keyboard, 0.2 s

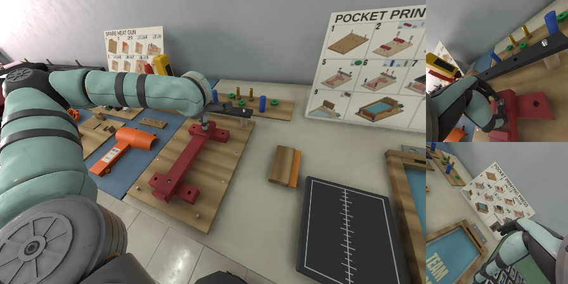R 461 167 90, 0 100 0, 26 0 96, 81, tips 13 -10 103, 18 89 104, 3 90 105. L -79 345 400, 0 100 0, 17 0 -98, 5, tips 14 -26 90, 16 -50 91, 5 -37 55. Base. Head 36 35. Camera 1252, -11 72 68, 99 16 0

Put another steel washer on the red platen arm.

L> z5 thumb 0 3 0 index 0 -2 0
